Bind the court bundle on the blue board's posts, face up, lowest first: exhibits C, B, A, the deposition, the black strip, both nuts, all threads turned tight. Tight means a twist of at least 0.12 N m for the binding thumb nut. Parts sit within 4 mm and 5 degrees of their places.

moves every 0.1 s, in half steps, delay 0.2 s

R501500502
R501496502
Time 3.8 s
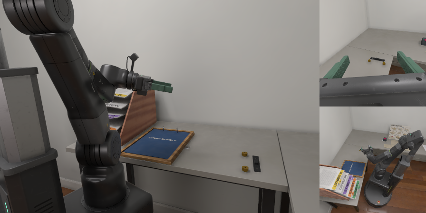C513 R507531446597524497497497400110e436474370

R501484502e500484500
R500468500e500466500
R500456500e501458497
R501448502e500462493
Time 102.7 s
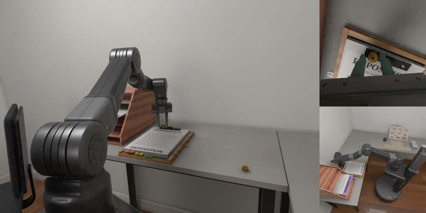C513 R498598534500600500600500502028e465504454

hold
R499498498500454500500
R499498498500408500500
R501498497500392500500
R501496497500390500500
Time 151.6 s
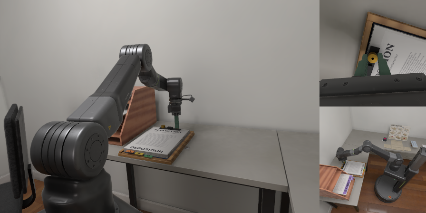C513 R517598525500600500470500405021e476502450

R502502496500612500500
R502502496500612500500
R501502494500612500500
R499502496500612500500
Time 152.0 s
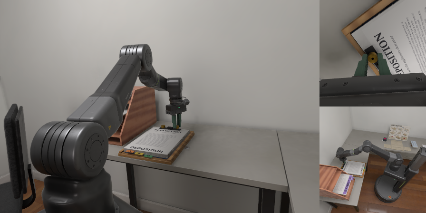C513 R517598525500600500414500449021e476502450

R499502496500612500500
R499502496500612500500
R499502496500612500500
R499502496500610500500
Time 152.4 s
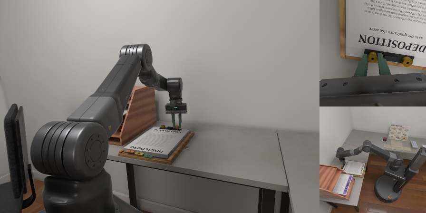C513 R517598525500600500404500530021e476502450

R499502496500610500500
R499502496500612500500
R499502496500612500500
R499502496500612500500
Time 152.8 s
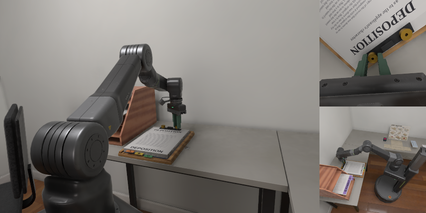C513 R517598525500600500457500590021e476502450

R499502496500612500500
R498502497500612500500
R498502497500612500500
R499502498500612500500
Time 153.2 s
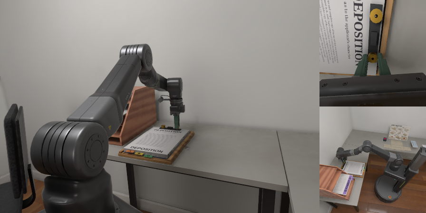C513 R517598525500600500538500592021e476502450

R499502498500612500500
R499502498502612499500
R499502498502604499510
R499502498500566500507
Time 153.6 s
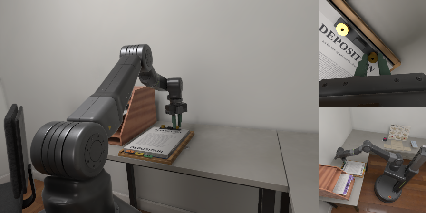C513 R517598525500600500597500523021e476502450

R499502498500526500500
hold
hold
R501498497
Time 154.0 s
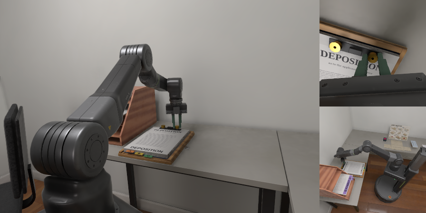C513 R517598525500600500600500494028e476502450

hold
hold
hold
R501498497500454500500
R501498497500408500500
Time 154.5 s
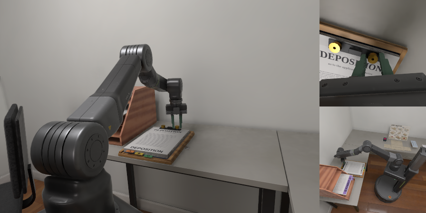C513 R517598525500600500600500494028e476502450

R499498498500392500500
R499496498500390500500
R501496497500388500500
R501498497500390500500
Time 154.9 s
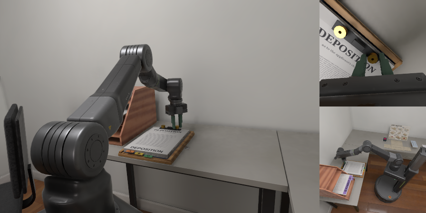C513 R517598525500600500589500546028e476502450

R501498497500390500500
R499498498500390500500
R501498497501390502500
R499498496500390500500
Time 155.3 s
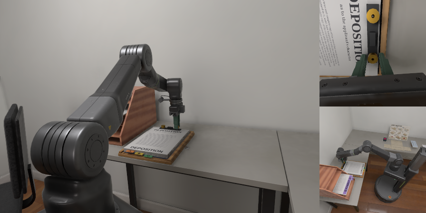C513 R517598525501600500515500599028e476502450

R501496497500390500500
R499496498500390500500
R501498497500390500500
R501498497500390500500
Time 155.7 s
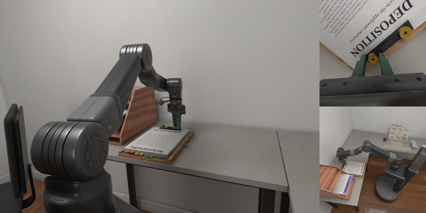C513 R517598525500600500437500578028e476502450

R501498497500390500500
R501498497500388500500
R499498498500388500500
R499498498500390500500
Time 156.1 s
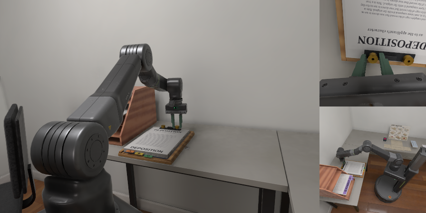C513 R517598525500600500400500505028e476502450

R499498498500390500500
R501496497500390500500
R501496497502390499500
R501498497502390499500
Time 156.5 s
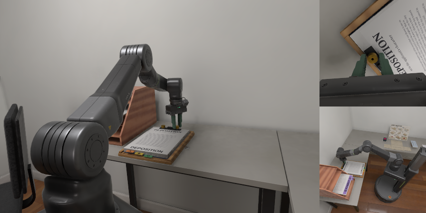C513 R517598525500600500422500437028e476502450

R501498497500390500500
R501498497500390500500
R501498497500390500500
R499496498500390500500
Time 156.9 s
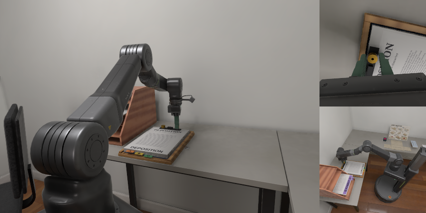C513 R517598525500600500505500400028e476502450

R499498498500390500500
R501498497500396500490
R501498497500434500500
R501498497502476499500
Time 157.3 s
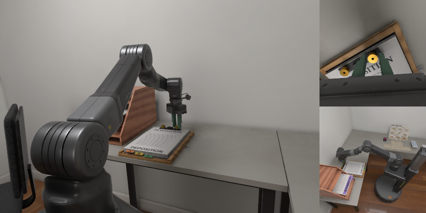C513 R517598525500600500577500436028e476502450

hold
R499496498500500500500
hold
R499496498500500500496
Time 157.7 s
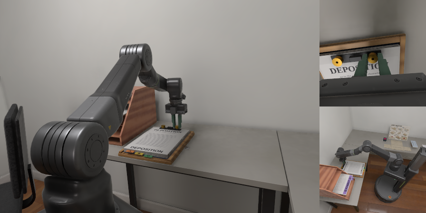C513 R517598525501600500588500452022e476502450

hold
hold
R501496497501546502500
R501496497501592502500
R501496497500610500500
